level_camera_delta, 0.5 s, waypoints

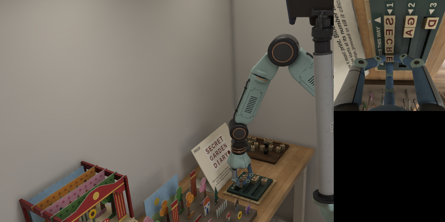R 212 900 1294, 0 100 3, 40 3 -92, 15, tips 0 -18 147, 16 10 147, -8 5 144. Base. Camera 943, -4 39 92, 99 10 0

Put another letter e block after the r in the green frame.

R502505503500500500486t500504499i497495498m500500500
